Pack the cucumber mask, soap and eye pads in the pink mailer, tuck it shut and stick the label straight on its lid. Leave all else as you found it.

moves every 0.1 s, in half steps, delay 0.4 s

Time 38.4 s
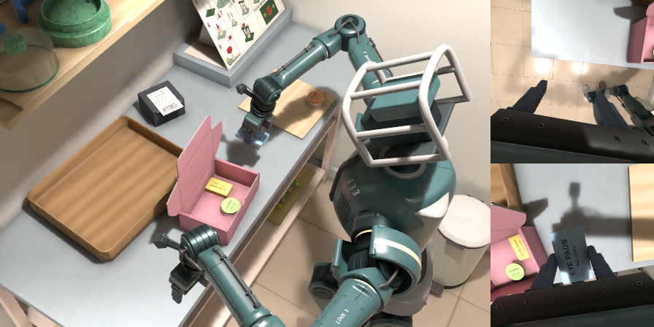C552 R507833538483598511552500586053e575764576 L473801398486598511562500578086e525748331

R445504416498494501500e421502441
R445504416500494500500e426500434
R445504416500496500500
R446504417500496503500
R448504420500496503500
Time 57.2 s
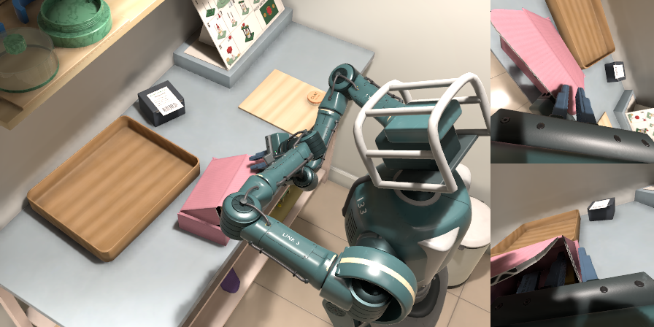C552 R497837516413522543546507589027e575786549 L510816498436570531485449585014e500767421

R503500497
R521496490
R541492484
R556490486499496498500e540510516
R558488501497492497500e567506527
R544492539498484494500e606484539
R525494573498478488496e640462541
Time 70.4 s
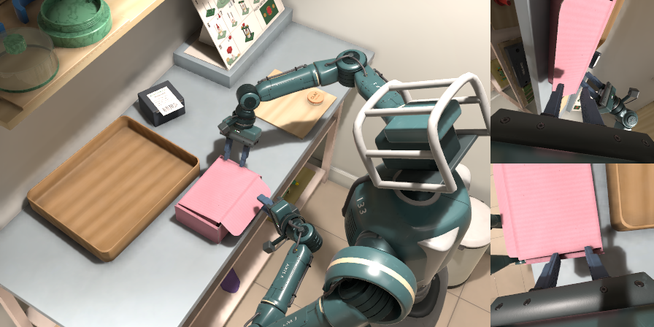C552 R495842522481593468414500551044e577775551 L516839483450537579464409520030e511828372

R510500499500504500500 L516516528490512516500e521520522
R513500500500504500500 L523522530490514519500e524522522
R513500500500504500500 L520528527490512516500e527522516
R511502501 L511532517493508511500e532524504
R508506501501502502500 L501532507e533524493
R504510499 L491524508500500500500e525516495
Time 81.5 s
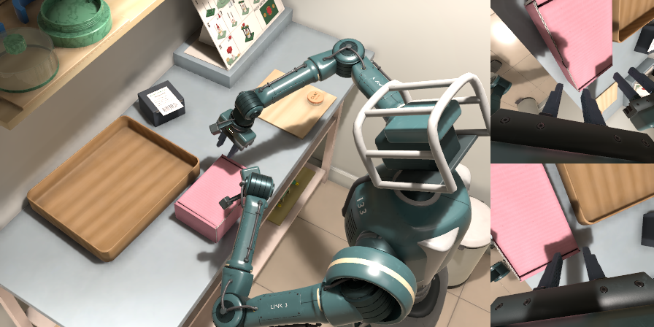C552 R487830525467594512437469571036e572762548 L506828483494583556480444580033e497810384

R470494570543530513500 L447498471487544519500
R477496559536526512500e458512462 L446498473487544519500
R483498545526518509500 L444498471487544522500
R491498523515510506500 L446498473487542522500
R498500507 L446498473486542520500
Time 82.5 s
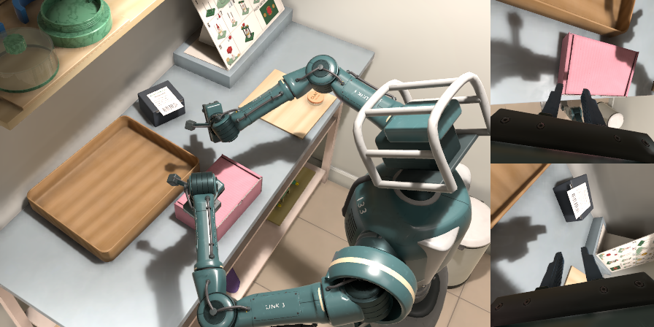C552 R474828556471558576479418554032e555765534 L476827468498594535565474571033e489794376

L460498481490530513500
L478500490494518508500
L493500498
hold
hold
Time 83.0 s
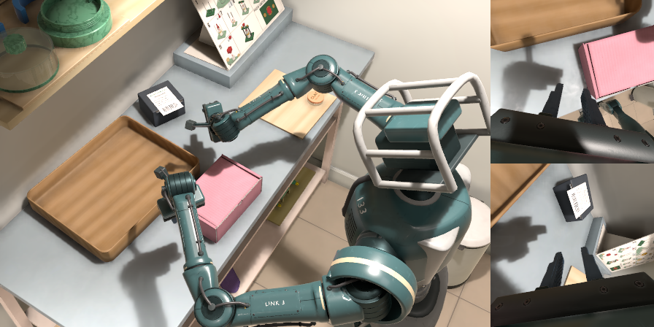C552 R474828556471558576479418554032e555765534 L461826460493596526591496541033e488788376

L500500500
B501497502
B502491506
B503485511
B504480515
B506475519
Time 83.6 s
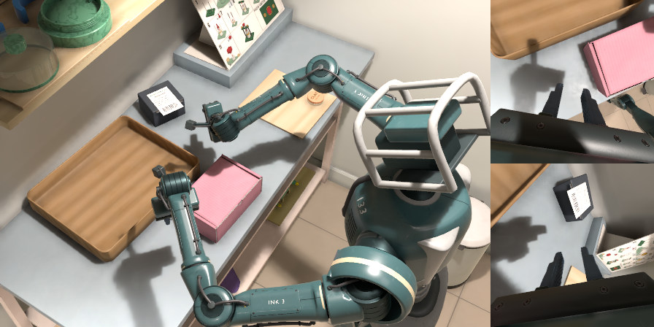C552 R474828556471558576479418554032e555765534 L458826459491597524594500534033e488787376

B507471521
B508469523
B508467525
B508466526
B508466525
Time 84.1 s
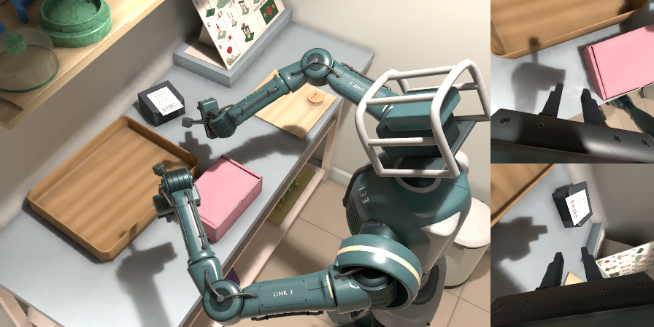C552 R469828560467558574476418553032e552765541 L458826461490597524592500539033e492787380

B508467524
B507470523
B506473521
B505477517
B504482513
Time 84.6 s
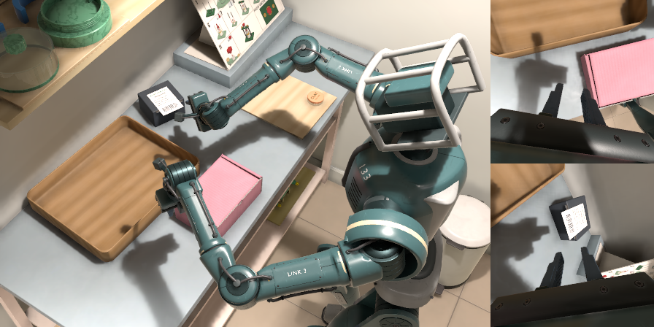C552 R460828566460558571471418550032e544765554 L459826467488597522588500548033e500787389

B503488509
B502494505
hold
hold
hold
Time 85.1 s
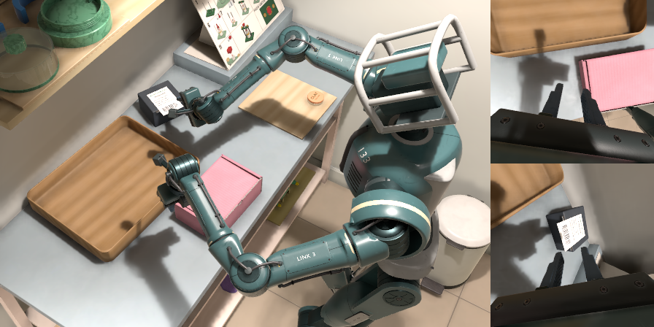C552 R453829569455558568468419548032e537765565 L459827471486597521584500554033e506787397

hold
hold
R494520505
R488542510
R483556514
R480558517501498502500
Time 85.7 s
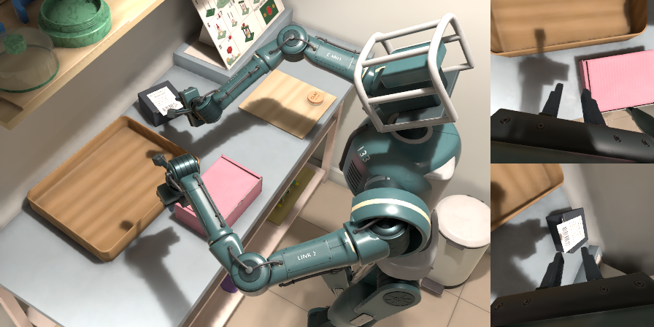C552 R452828569455558568467418548032e536765565 L458826470486597521584500554033e506787397

R481546521
R481528527
R479514528
R482506525
R485498523
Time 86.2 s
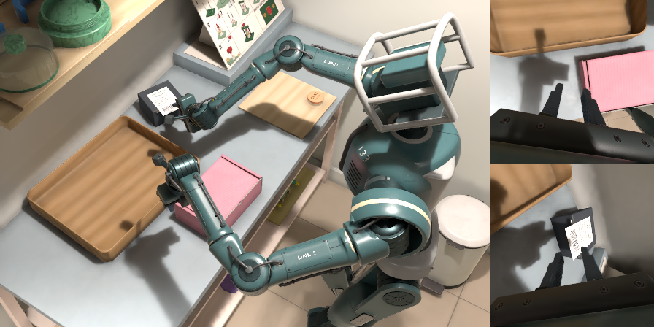C552 R449839572454557568468418547032e534774562 L458827470486597521584500554033e506787397

R487494519500500500468
R492490512
R495486507
R497488503
R500496500
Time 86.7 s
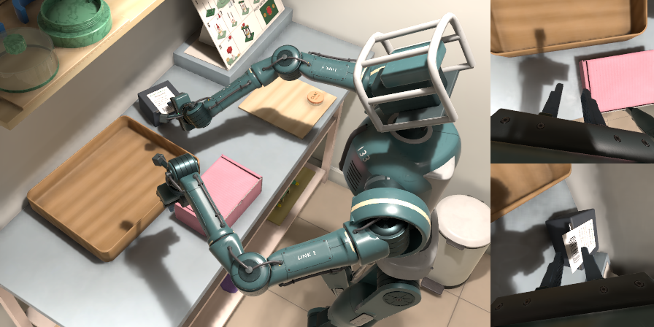C552 R443843580454557568468418547032e534779560 L458826470486597521584500554033e506787397

hold
hold
R498482504
R494464508e501476504
R490452516e501468504
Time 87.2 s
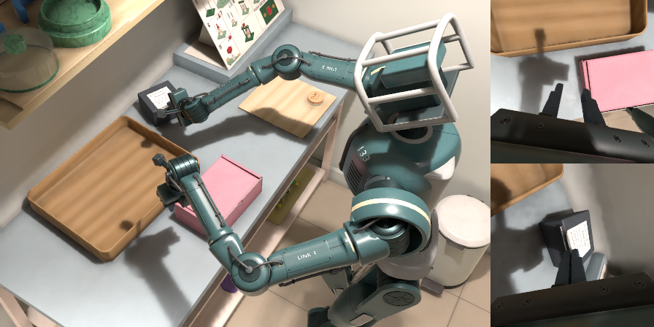C552 R442841581454557568468418547000e534778560 L458827470486597521584500554033e506787397

R487452519
R487448519
R490444513
R502440496500498500500
R515444471500496500500
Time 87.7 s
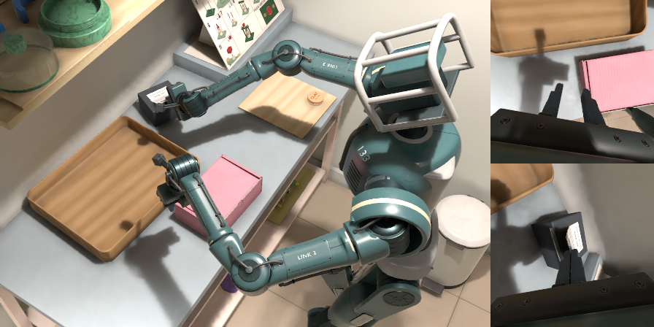C552 R441835583454557568468418547000e534774561 L458827470486597521584500554033e506787397

R530466443500494500500
R541492418500492500500e509468511
R546504409500490500500e507472505
R547504407500490500500e502480499
R549504409500490500500e500482494
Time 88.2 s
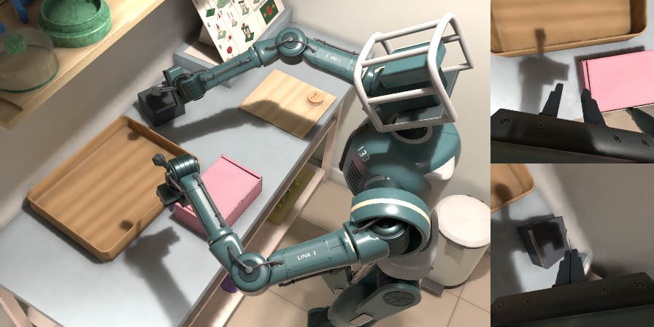C552 R442818581452557567467418547000e537763566 L458826471486597521584500554033e506787397

R547506407500490500500
R548506405500490500500
R548504405500490500500
R547504407499492498500
R547506407499492498500e483492465
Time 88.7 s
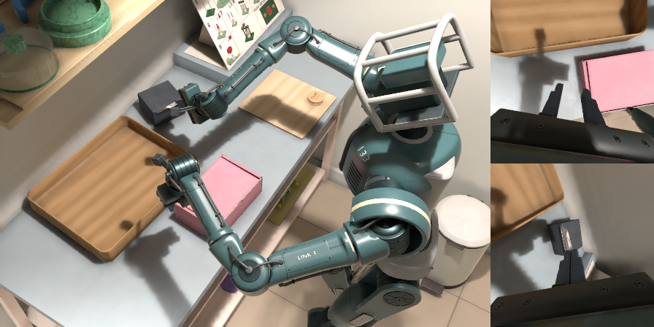C552 R455819556446557562462418543000e538757565 L458827470486597521584500554033e506787397

R547506407500490500500
R546504409500490500500
R547504407500490500500
R549504409500490500500
R549506409500490500500e482502442
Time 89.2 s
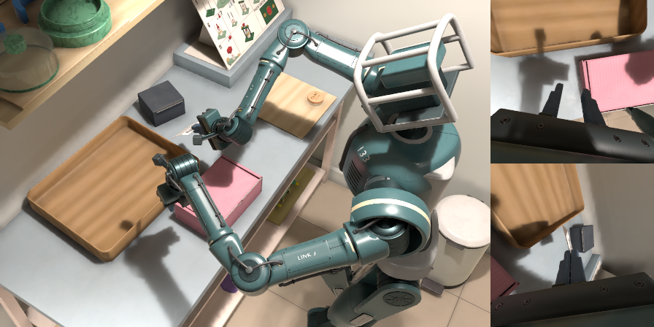C552 R467820533441558557459418540000e535756559 L458826471486597521584500554033e506787397

R544504413499490498500
R534502429500492500500
R525504450500496500500
R513502476
hold
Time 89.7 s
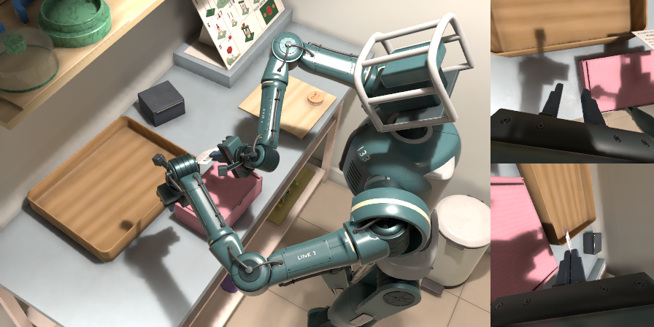C552 R481821507436557551455418535000e529757545 L458827471486597521584500554033e506787397

R500500500
hold
R500502500 L500502503500502500496
R499514498500498500500 L506506519500514500500
R500528497 L513514537503528500491
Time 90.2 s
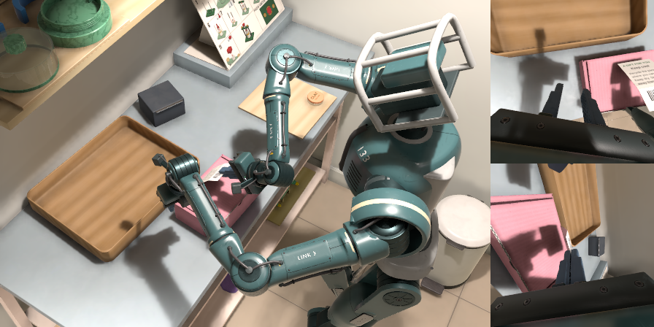C552 R487821495434557548454418534000e528759537 L458826470486597521584500554033e506787397

R505532496 L516518550503536500500
R508528494 L517520557503542500494
R512526490 L519520560503544500500
R517526489 L521522558503542500497
R517530489 L524522553501534502500
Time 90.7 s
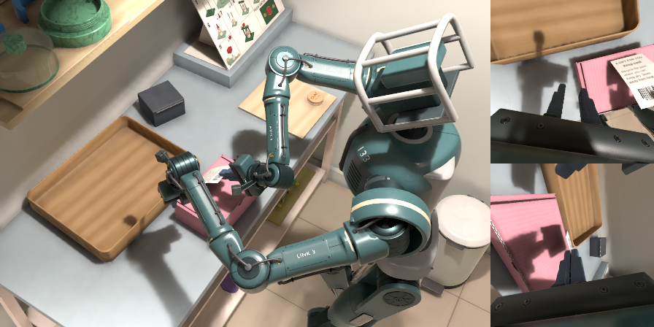C552 R487824495433557548453418533000e527761536 L460828475488596524590500544023e506788399

R515532490e497518481 L527522550501526502500
R511532491e498516486 L529522544503516500500
R508532494e500518487 L530522535500508500500e503508519
R505528496 L529520531
R502522499 L529516531
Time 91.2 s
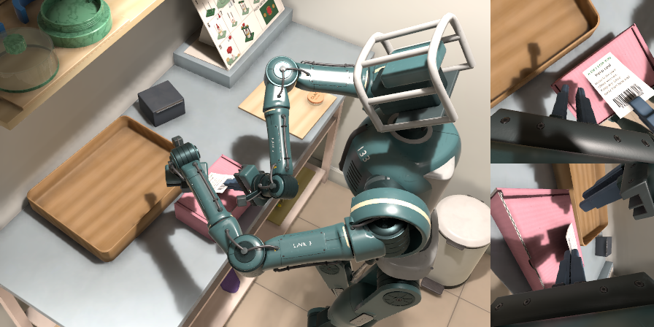C552 R491832493433557548453418533000e526766532 L465834490498596528600500508014e505791411

L529520528
R500502500 L522516523
L514510514
hold
hold
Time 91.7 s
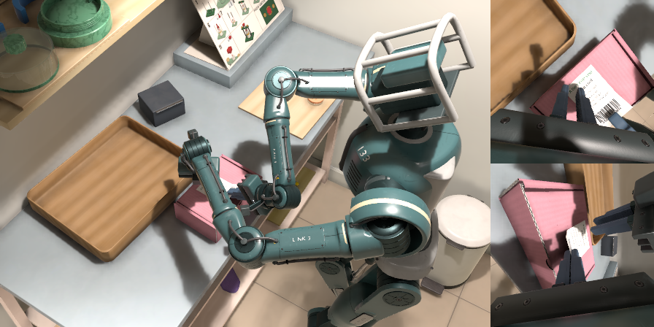C552 R492841491433557548454418533000e526771529 L474840502500596529600500499014e506794418

hold
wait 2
L500504500
L500506500
L500508500
L500508500
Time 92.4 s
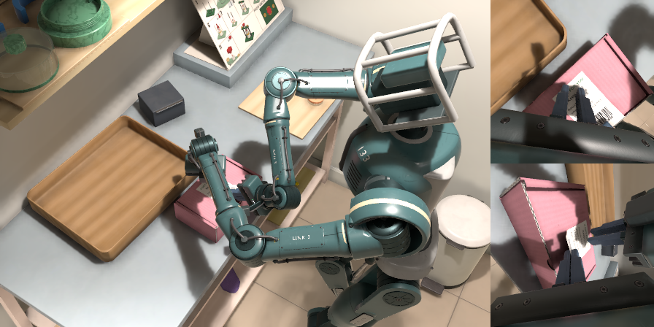C552 R492841491433557548453418533000e526771529 L477842504500596529600500499014e506795419

L500508500
L500508500
L500506500
hold
hold
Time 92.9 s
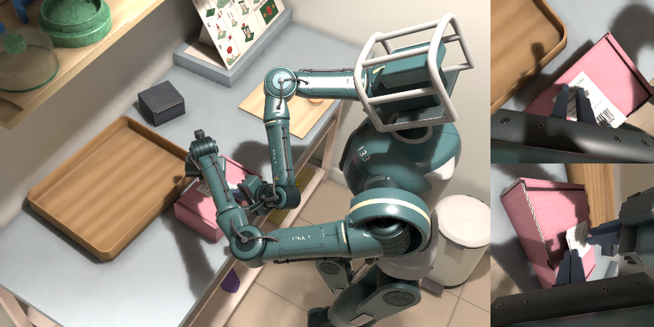C552 R492841491433557548453418533000e526771529 L477844504500596529600500499014e506796419

R498498501500500500514 L500502500
R498496501 L500504500
R498496501
R500496500
R508496494
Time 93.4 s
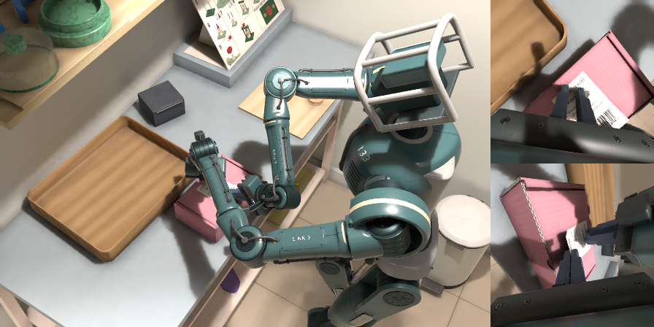C552 R492841491433557548453418533000e526771529 L477845504500596529600500499014e506796419

R518496487
R524496485
R525494489
R528482505
R532468525499504498507e501460517
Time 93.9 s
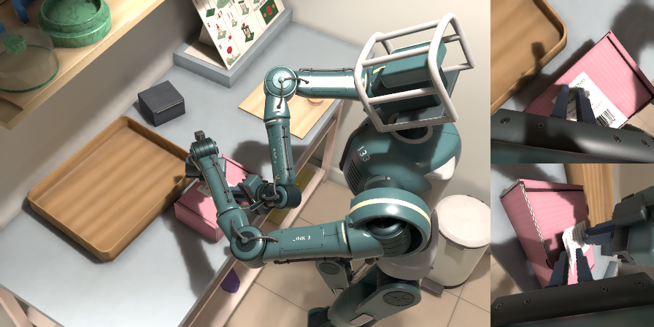C552 R494840490433557548453418533014e526771528 L477845504500596529600500499014e506796419

R536468548493512498500e505434525
R538474567486520499510e511426538 L499502498
R539480580482526497500e514446566 L499494498
R540484587478530495509e521472590 L502486499
R539486590478532495500e528484602 L515484490
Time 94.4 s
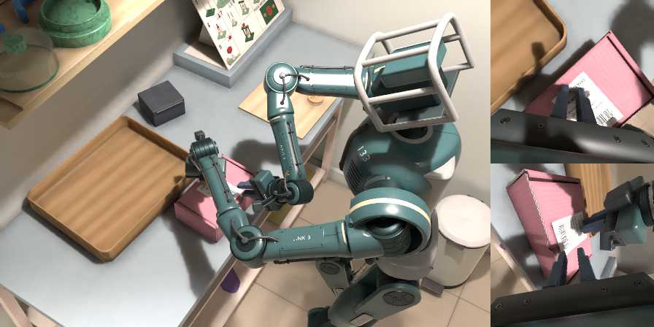C552 R502834492435558548454419535021e526767529 L477845504500596529600500499014e506796419

R540486587478532495508e538486607 L530490480
R539486583479532497500e545486603 L535500476
R537486581481530496504 L533510474
R529490565485524497500 L521516485
R521494543489516499500 L507518496
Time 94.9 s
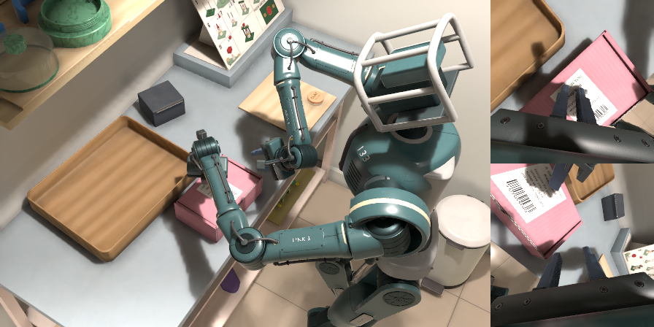C552 R513829515450570551464430561043e531755549 L479842502500596529600500499014e506796418

R511496522494508500500 L500512500
hold
L500496500
L502488499
L514484491
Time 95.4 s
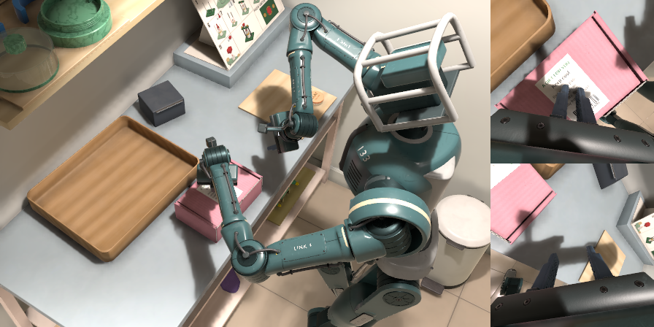C552 R521827532462579549478441578050e544753573 L485845498500596529600500499014e507798411

L527488480
L535500473
L532510476
L520516486
L507518496
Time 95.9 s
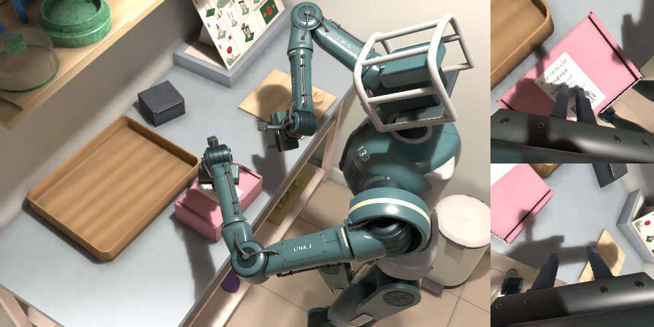C552 R521826533463579549478441578050e545753574 L488842496500596529600500499014e507798408

L500512500
L500502500
L500484500
L497464497500500500504
L489450483500494500500
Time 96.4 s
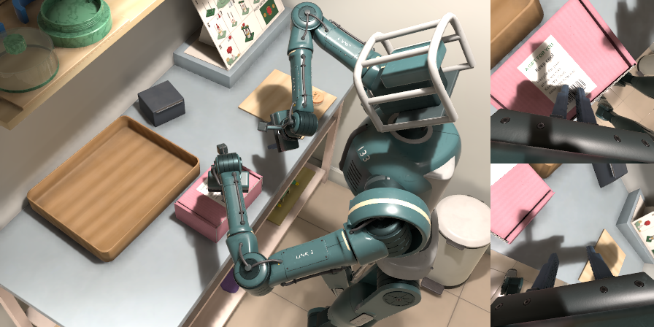C552 R521826533463579549478441578050e545753574 L493845493500596529600500499014e509800404

L476448465500488500511
L463458444499484498500
L453470429499480498510
L449476425497478500500
L450478422497478500509e510478447
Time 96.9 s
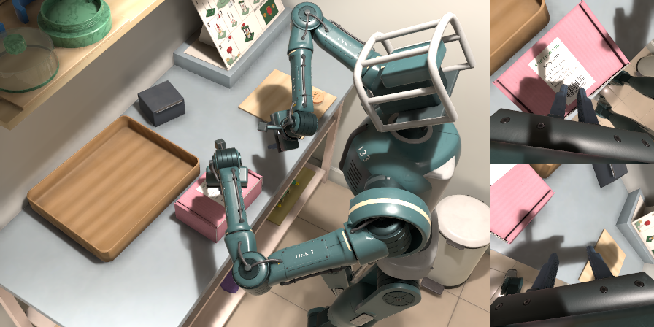C552 R521826533463579549478441578050e545753574 L490835489499596529600500504027e508796401

L451478424499478498500e511478448
L452478428498478501504e512482456
L463484444498482501500
L473488462498488501500
L486494480
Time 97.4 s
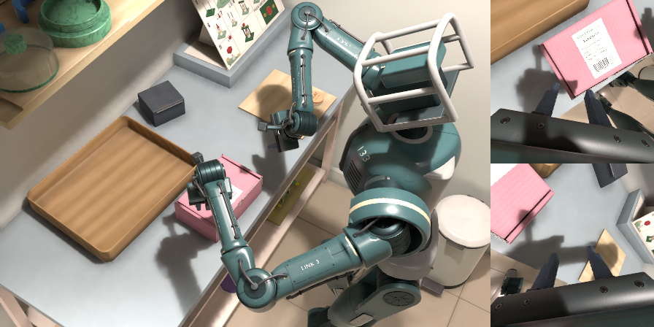C552 R521826533463579549478441578050e545753574 L478829470494596527598500522046e509792389

hold
hold
hold
L500506521502504499495
L502512546502510499486
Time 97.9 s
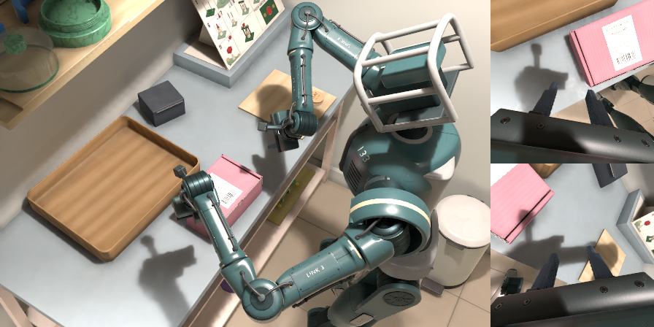C552 R521826533463579549478441578050e545753574 L470826459491596525594501533050e512789382

L502518567500518500500
L501520578500522500491
L501522585503522500500
L501522585503520500492
L503524584501520502500
L503522581501520502496
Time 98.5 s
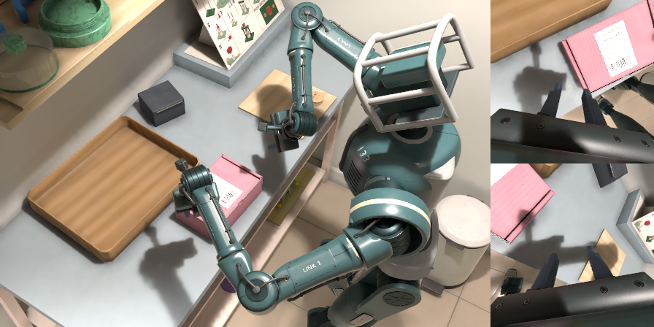C552 R521826533463579549478441578050e545753574 L470829470494596526597500524031e508791393

L508526569503516500500e497502558
L514528556503512500500
L518530543
L520530530500502500500
L519528523
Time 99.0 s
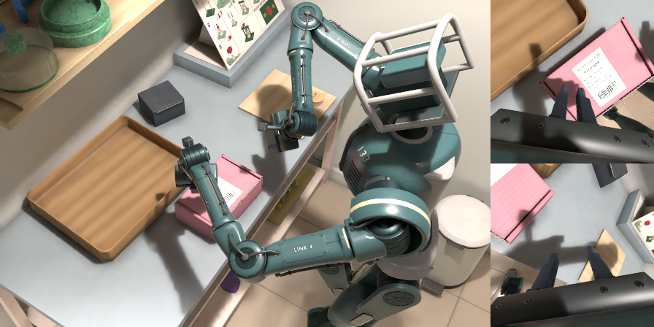C552 R521826533463579549478441578050e545753574 L471835493499596528600499504015e505793412

L516524518
L509514511
hold
hold
hold
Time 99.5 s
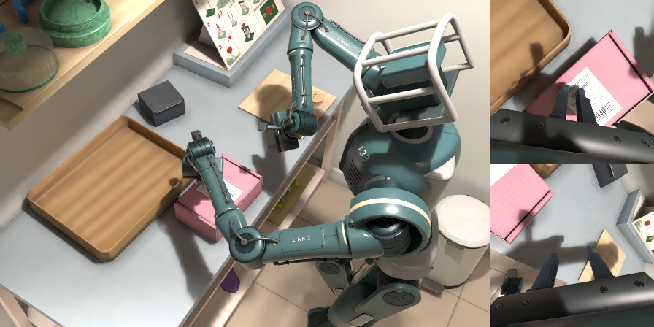C552 R521826533463579549478441578050e545753574 L476842502501596529600499500015e506795418

hold
L500502500
L500504500
L500508500
L500510500
L500512500
hold
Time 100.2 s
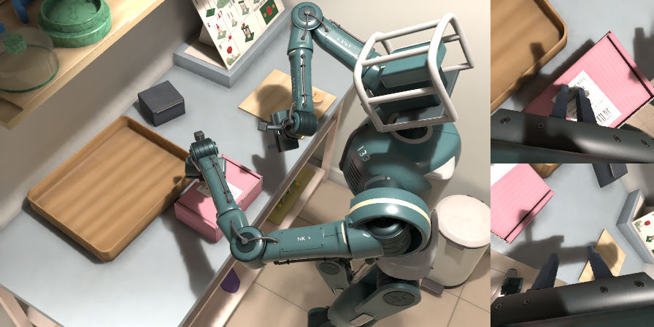C552 R521826533463579549478441578050e545753574 L477845504501596529600499500015e506797419

hold
L500510500
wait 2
L500502500
L503494497
L517488489
L529488478
L535500476
L533510477
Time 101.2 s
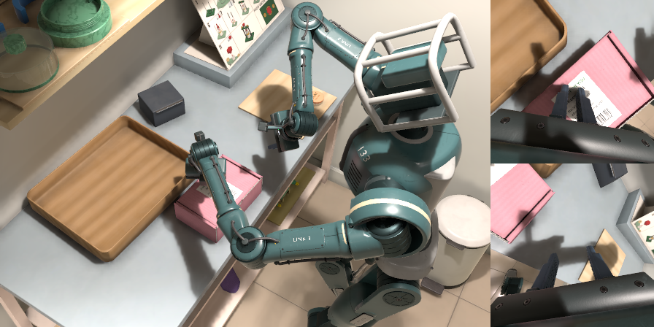C552 R521827533463579549478441578050e545753574 L477845504500596529600500500015e506797419

L521516485
L506518495
L500512500
hold
L500502500
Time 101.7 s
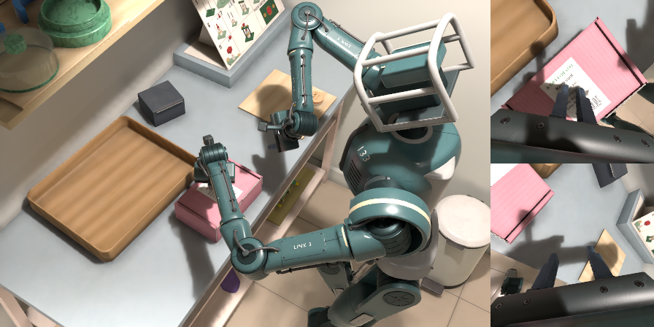C552 R521826533463579549478441578050e545753574 L484844499500596529600500500015e507798411

L502494499
L515488490
L529488481
L535500476
L532510476
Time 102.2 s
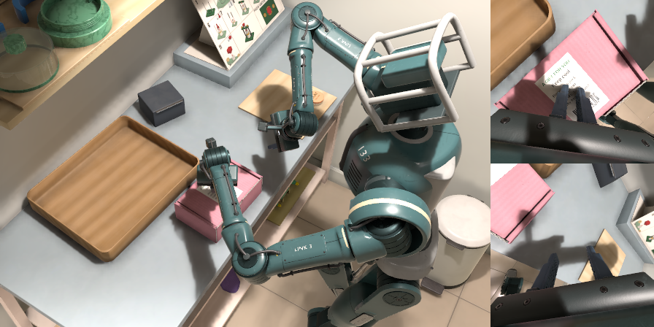C552 R521826533463579549478441578050e545753574 L485845498500596529600500500015e507799411

L520516486
L507518496
L500512500
L500508500
L500490500
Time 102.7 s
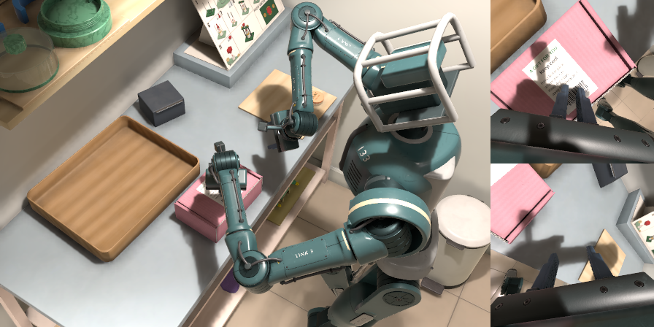C552 R521826533463579549478441578050e545753574 L492844493500596529600500500015e509801404

L497470497499500498504
L489450483500496500500
L477448464498490501509
L463458444499484498500
L452472431499480498509e504476446
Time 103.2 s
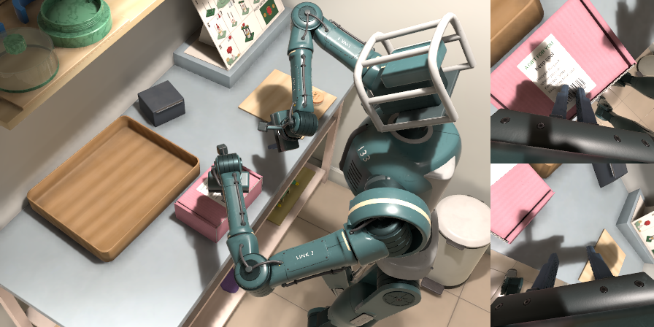C552 R521827533463579549478441578050e545753574 L493843492500596529600500500016e508800404

L449476425497478500500
L450478422497478500509
L449478425497478500500
L452478428497478500505
L462482443497484500500
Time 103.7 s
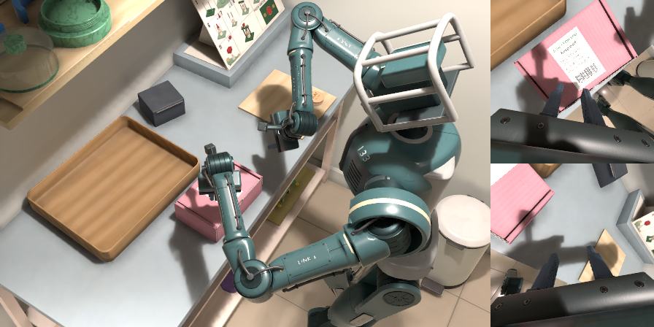C552 R521826533463579549478441578050e545753574 L485833481497596528599499511037e508794395

L475488461500488500500
L486496480500494500500
hold
hold
L501500502
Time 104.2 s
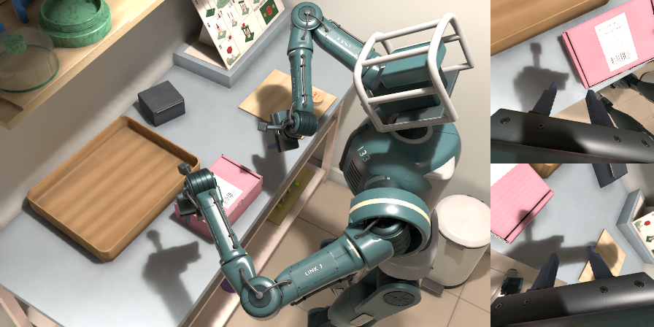C552 R521826533463579549478441578050e545753574 L472827461493597525595500531050e511790383

hold
hold
hold
hold
hold
